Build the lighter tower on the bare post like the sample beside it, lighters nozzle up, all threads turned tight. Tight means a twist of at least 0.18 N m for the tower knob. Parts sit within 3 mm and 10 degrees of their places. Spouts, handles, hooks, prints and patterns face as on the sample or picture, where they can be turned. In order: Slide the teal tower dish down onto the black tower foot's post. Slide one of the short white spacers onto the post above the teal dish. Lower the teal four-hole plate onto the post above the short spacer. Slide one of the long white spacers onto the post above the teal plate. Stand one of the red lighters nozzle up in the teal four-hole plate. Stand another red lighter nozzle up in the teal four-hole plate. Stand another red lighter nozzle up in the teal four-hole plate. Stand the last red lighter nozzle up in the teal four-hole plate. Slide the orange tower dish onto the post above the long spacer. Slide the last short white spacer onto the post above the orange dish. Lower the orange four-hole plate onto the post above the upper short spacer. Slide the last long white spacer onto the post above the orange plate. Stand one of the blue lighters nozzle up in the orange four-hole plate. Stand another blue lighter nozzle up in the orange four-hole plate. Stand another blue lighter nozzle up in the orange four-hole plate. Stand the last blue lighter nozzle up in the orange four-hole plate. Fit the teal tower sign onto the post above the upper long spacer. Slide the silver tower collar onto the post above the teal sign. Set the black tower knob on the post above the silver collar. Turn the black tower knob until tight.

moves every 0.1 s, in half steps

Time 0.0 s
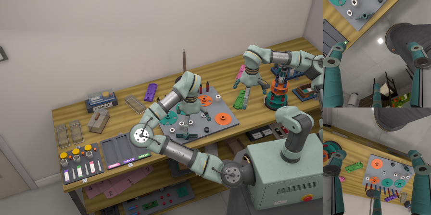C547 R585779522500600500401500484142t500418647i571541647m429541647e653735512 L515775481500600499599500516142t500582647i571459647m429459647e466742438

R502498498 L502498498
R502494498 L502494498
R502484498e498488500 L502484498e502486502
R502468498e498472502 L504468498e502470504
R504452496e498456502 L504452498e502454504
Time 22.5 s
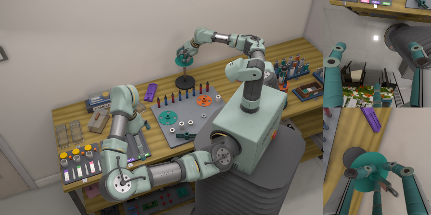C547 R511807632452584527486463592029t500487647i520511647m473516646e602757584 L460741432501600500558500581142t500582647i571459647m429459647e456708366

R500612498
R500612496e479546490
R502612496
R502610496
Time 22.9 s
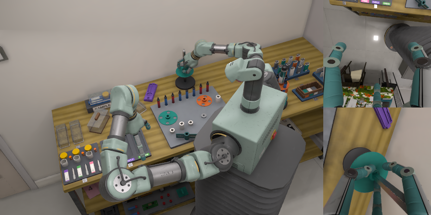C547 R511828632452584527486463592029t500487647i520511647m473516646e600765582 L459742432501600500558500581142t500582647i571459647m429459647e456708367

R502598498
R500582498
R500558498
R502536496
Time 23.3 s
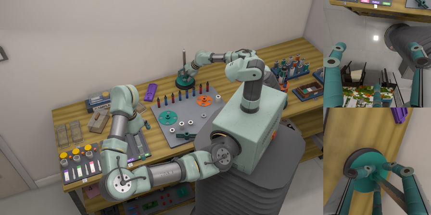C547 R511845632452584527486463592029t500487647i520511647m473516646e595773580 L459741432501600500558500581142t500582647i571459647m429459647e456708367

R502516496
hold
hold
hold
Rt500502500m489506500
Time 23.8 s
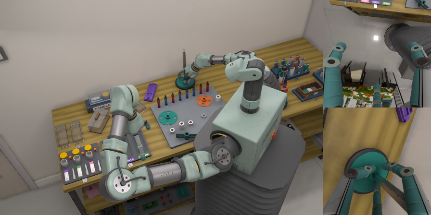C547 R511847632452584527486463592029t500487647i520511647m473516646e595775579 L460741432501600500558500581142t500582647i571459647m429459647e456708367

Rt500503500
Rt500504499m489506499
Rm494503500
Rm501500500
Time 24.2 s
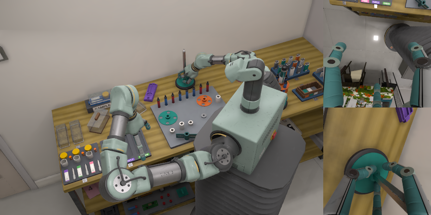C547 R511847632452584527486463592036t500490647i520511647m462522646e595775579 L459742432501600500558500581142t500582647i571459647m429459647e456708367

Rt500500499
Rt500499498m503498500
Rt500498499m502499500
hold
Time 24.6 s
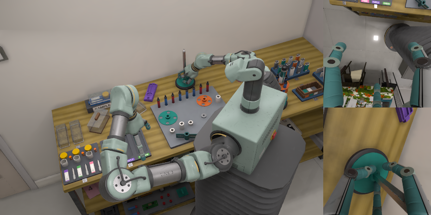C547 R511847632452584527486462592035t500488646i520511647m464521646e595775579 L459742432501600500558500581142t500582647i571459647m429459647e456708367

Rt500498501
Rt500499502
Rt500500502
Rt500502500
R502494496
R511476489
R524452480
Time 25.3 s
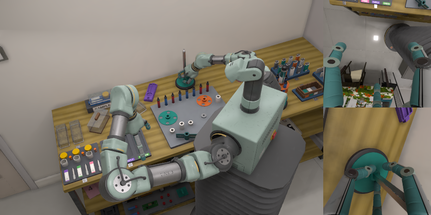C547 R511846632452584527486462592034t500488647i520511647m465521646e596774579 L459742432501600500558500581142t500582647i571459647m429459647e456708367

R537424467m500500501
R540412453500498500500
R527416430500486496500
R507430408499472492500
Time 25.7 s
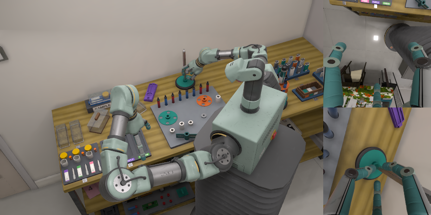C547 R518832624452584527484462591034t500488647i520511647m464521647e609766581 L460741432501600500558500581142t500582647i571459647m429459647e456708367

R488446393499462490500
R478456384499458490500
R475468380499456492500
R475474378498456494500e486490505
